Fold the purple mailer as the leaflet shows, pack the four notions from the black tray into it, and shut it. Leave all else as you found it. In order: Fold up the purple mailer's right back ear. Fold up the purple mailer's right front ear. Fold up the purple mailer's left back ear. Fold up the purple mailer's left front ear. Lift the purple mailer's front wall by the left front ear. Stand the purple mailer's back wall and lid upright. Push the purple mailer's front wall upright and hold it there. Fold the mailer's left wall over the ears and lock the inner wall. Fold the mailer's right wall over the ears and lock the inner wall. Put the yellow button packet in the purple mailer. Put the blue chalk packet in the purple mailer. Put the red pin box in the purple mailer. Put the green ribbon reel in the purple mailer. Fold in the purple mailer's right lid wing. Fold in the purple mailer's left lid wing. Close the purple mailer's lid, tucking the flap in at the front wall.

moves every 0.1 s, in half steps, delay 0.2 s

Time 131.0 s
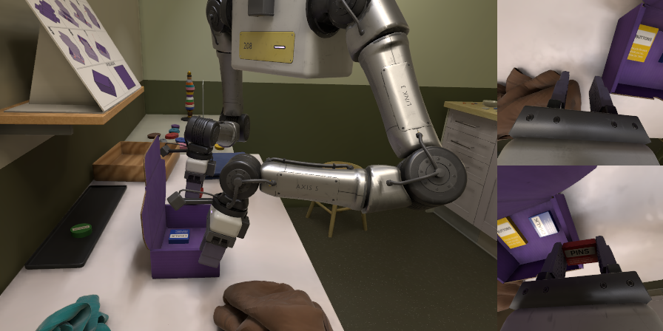C519 R466603471485599500500500600050e490573549 L483602400466594496491501600036e580555395

R530500367499492499500e497496375
R528502377500492500500
R519508405500492500500
R513520437e483490448
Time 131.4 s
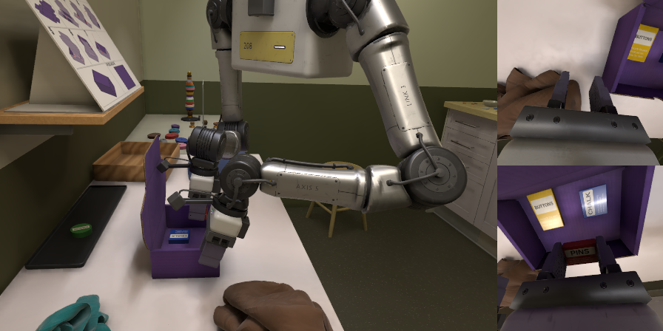C519 R472603446485599500494500600050e490573529 L483602400466594496491501600036e580555395

R506550471499498499500e470496482
R500576492e479500500
R499586501e491502505
R500580503e496502504
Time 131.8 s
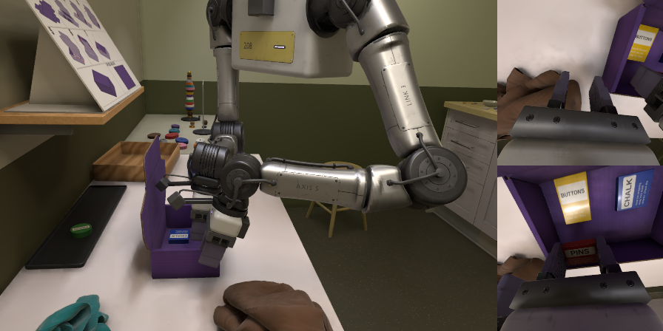C519 R474612433485599499491500600050e486571515 L483602400466594496491501600036e580555395

R500556503
R499532501500500500507
R499514501
hold
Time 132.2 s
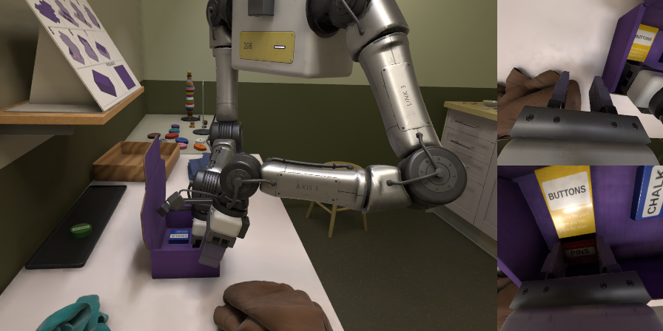C519 R474625434485599499491500600050e485571515 L483602400466594496491501600036e580555395

hold
hold
hold
hold
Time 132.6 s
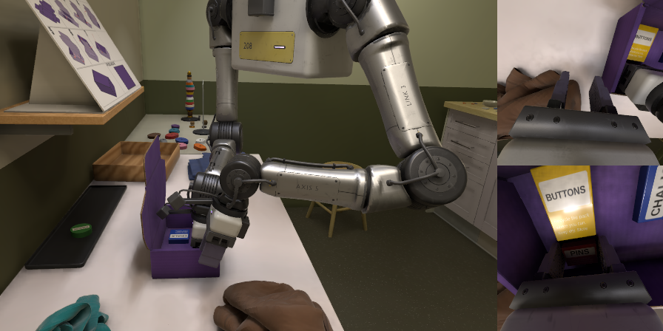C519 R474625434486599499491500600057e485571515 L483602400466594496491501600036e580555395

hold
R500480500
R500456500
R501424499
R501406501500500500508
R500416508
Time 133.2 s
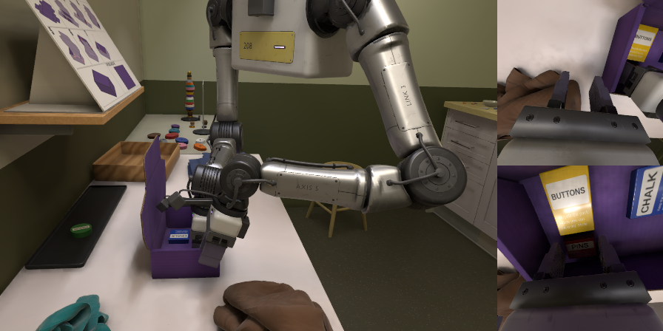C519 R474616434486599499491500600057e486571516 L483602400466594496491501600036e580555395

R496442522e492504515
R489470550
R481490580
R477500608
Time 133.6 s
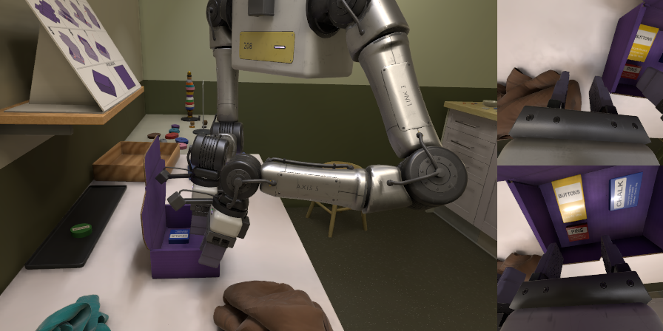C519 R473603439485599498491500600065e485572520 L483602400466594496491501600036e580555395

R473500625
R470500633e484500631
R470500633500498500500e481488634
R470500633e482478635
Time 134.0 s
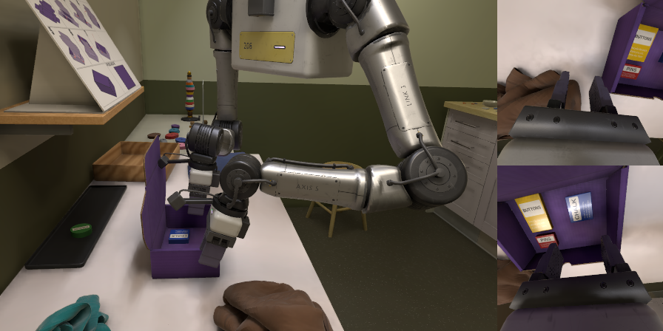C519 R468602464486599498491500600065e483573544 L483602400466594496491501600036e580555395

R467502630e483468632
R452504620e475460621
R434508603e464456603
R413512577e451462574
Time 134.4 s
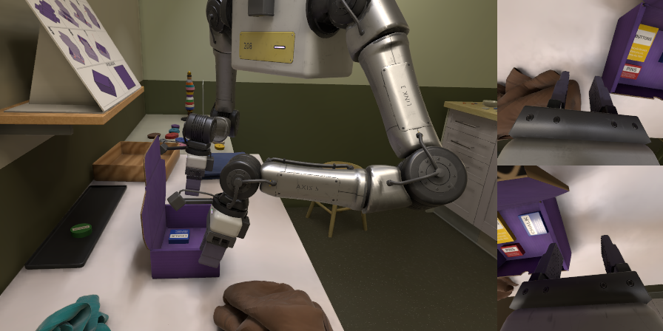C519 R460603492486599498490501600065e479567573 L483602401466594496491501600036e580555395

R396516552e441470545
R381520527
R371522507
R369524487500498500500
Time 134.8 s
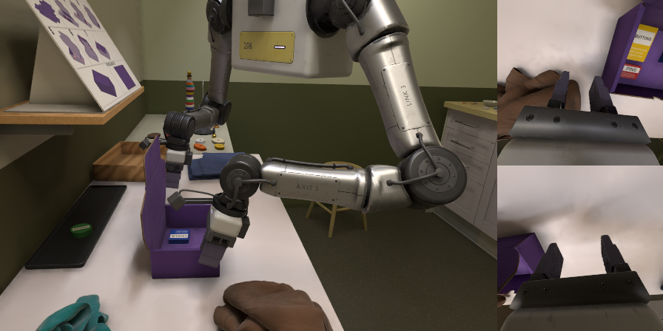C519 R438606504486599498490500600065e467560584 L483602401466594496491501600036e580555395

R374522469
R385520442
R400516418
R420512394
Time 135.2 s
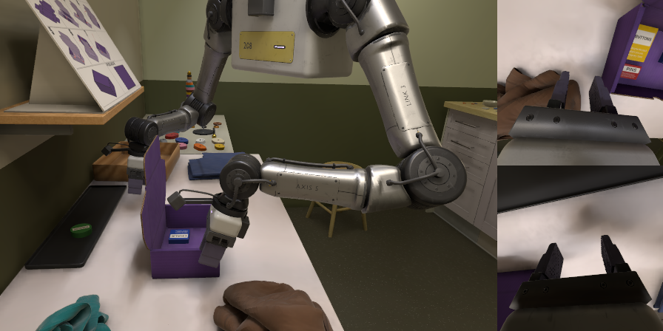C519 R411611498486599498489500599065e453561573 L483602401466594496491501600036e580555395

R436510382
R449508379
R456506383
R469504412
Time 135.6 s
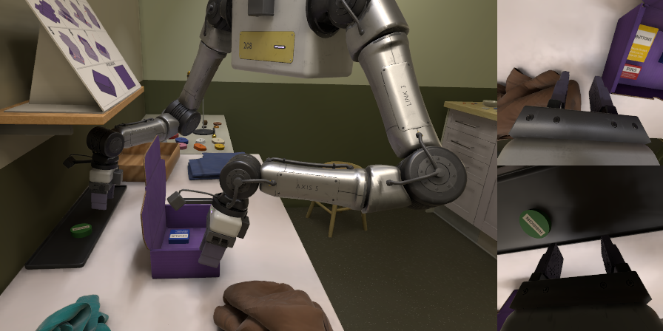C519 R396614474486599498489500599065e442564547 L483602400466594496491501600036e580555395

R481504447
R493504477
R496502490
Re494496500
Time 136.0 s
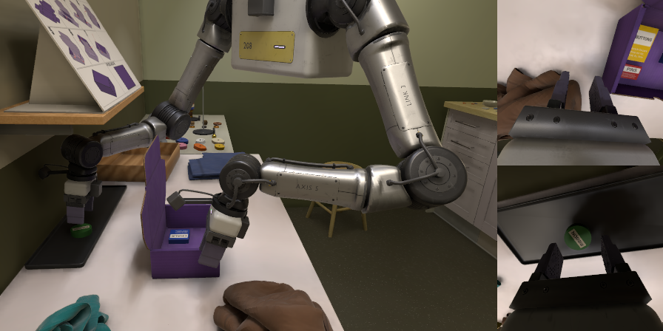C519 R391614461486599498489500599065e438562532 L483602400466594496491501600036e580555395

hold
hold
hold
R497520500
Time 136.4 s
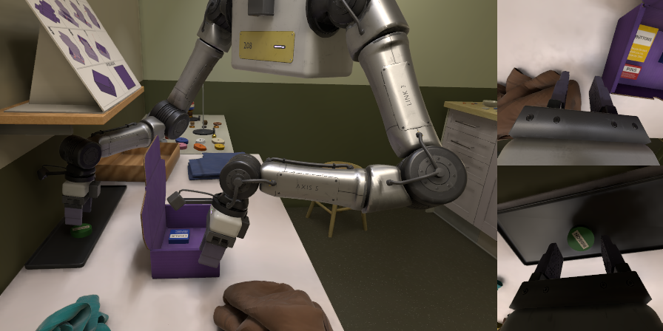C519 R390614460486599498489500599065e438562532 L483602400466594496491501600036e580555395

R493540498
R492548500
R492544500
R496528501
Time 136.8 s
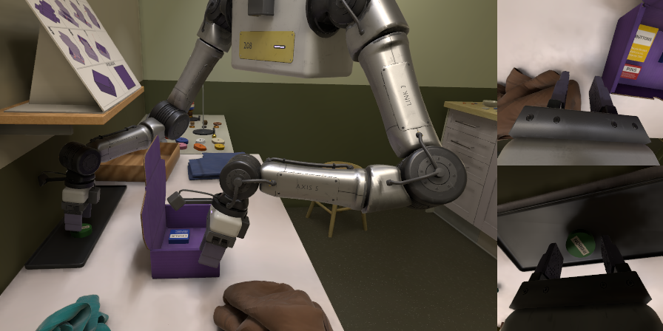C519 R389621460486599498489500599065e438562530 L483602400466594496491501600036e580555395

hold
R500500500
R500500500500500500497
R500500500500500500496
hold
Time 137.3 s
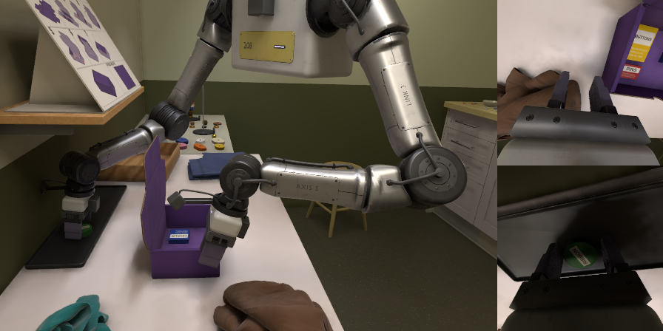C519 R389625460486599498489500599065e438562529 L483602400466594496491501600036e580555395

hold
hold
R500500500500500500497
hold
R500500500500500500497
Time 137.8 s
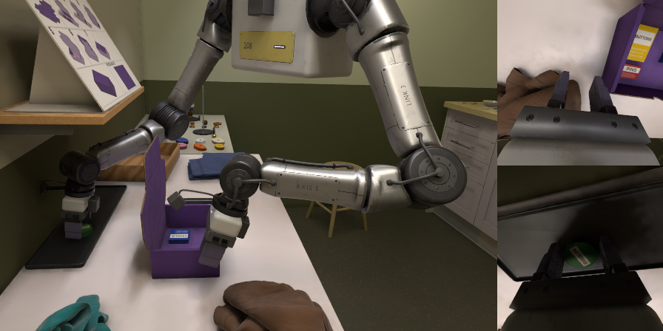C519 R389625460486599498489500599058e438562529 L483602400466594496491501600036e580555395

hold
R500500500500500500497
hold
R500500500500500500497
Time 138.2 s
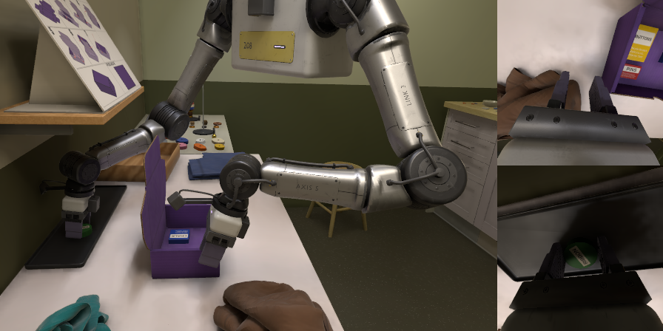C519 R389625460486599498489500599052e438562529 L483602400466594496491501600036e580555395

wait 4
R500480500
R503460503
R508450515
R516454529
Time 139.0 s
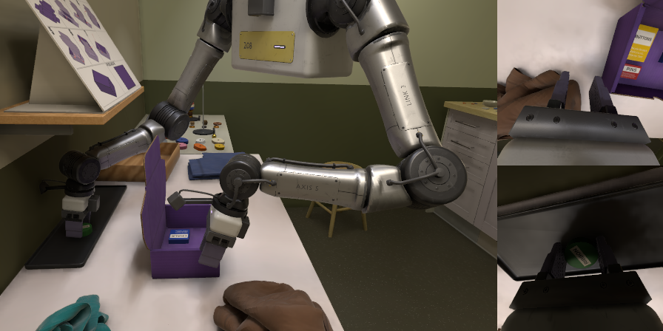C519 R389622460486599498489500599051e438562530 L483602400466594496491501600036e580555395

R528470558
R538486587
R549492613e530504619
R557492622e535496630
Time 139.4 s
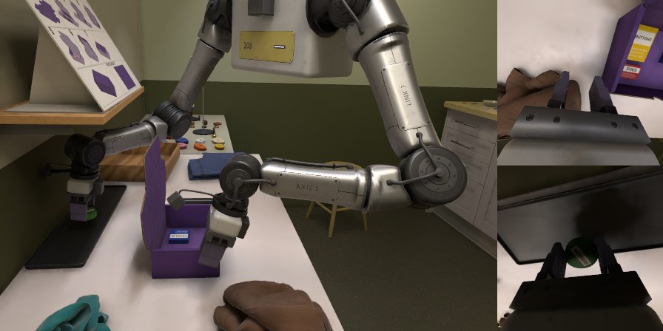C519 R393614469486599498489500599051e441564544 L483602400466594496491501600036e580555395

R570490615e545490627
R587488602
R605484580
R619480556500502500500
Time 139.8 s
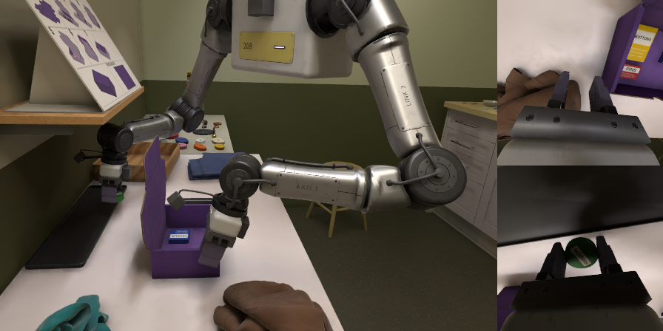C519 R407611494486599498489500599051e451562571 L483602401466594496491501600036e580555395

R630478530
R634478508
R631480486
R622482467e562520479
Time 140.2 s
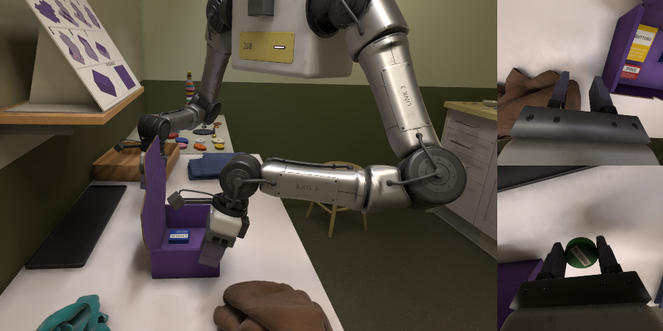C519 R433607504485599498490501599051e467560584 L483602401466594496491501600036e580555395

R608486440e555532447
R590490415501502499500e549540417
R567494390
R551498375
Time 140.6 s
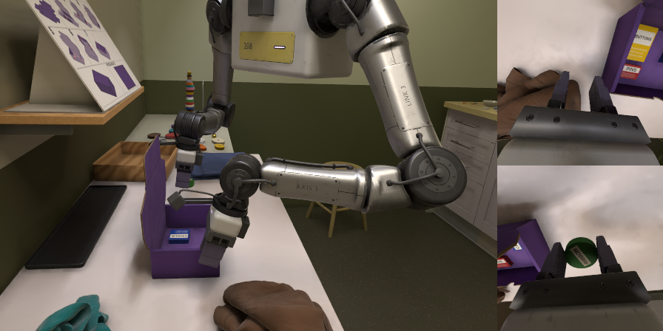C519 R458603495485599498490500600051e479567573 L483602401466594496491501600036e580555395

R540500374
R535502384
R525510412e508510414
R515522443
